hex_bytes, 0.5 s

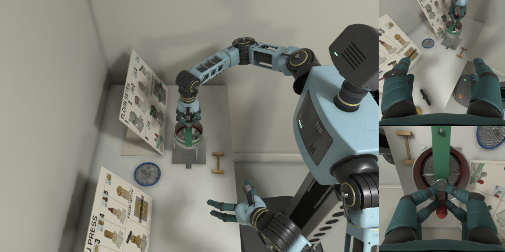R -9 1017 811, 0 100 0, -100 0 0, 6, tips 16 -11 128, 19 11 129, -19 12 129, -19 -13 129. L 121 872 398, -41 61 68, 87 3 50, 112, tips 19 66 131, 19 -66 131, -19 -66 131, -19 66 131. Base. Camera 1203, 0 79 61, 100 1 0

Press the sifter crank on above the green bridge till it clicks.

8007F87D4800800800FFF8008008008008008008008008008008008008028077FE800800800000800800800800800800800800800800800800800800800
